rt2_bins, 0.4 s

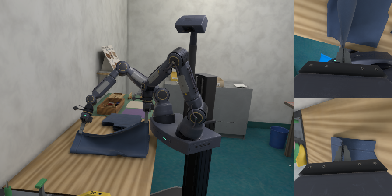R 631 -259 93, 43 34 -84, -33 -80 -50, 5. L 264 -41 192, 7 12 -99, -44 -89 -14, 3. Base. Camera 908 1150 716, -46 -85 -26, -88 47 4

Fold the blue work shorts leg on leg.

0 136 133 129 128 128 128 255 136 133 128 128 128 128 241 120 123 128
